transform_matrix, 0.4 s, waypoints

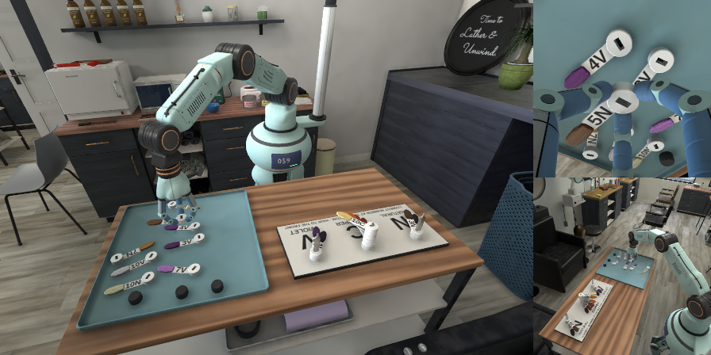R 486 -439 82, 0 -1 -100, 99 10 0, 24, tips 0 -19 145, 17 11 145, -18 11 146. Base. Camera 1099 -297 567, -83 16 -53, 21 98 -3
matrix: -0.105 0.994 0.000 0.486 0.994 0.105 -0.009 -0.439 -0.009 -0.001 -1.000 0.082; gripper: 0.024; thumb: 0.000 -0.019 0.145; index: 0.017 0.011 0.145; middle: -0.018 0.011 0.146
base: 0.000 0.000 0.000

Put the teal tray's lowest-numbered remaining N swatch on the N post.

matrix: 0.305 0.952 -0.006 0.530 0.952 -0.305 -0.003 -0.297 -0.004 -0.005 -1.000 0.102; gripper: 0.010; thumb: 0.000 0.002 0.134; index: -0.008 -0.006 0.128; middle: 0.010 -0.006 0.127
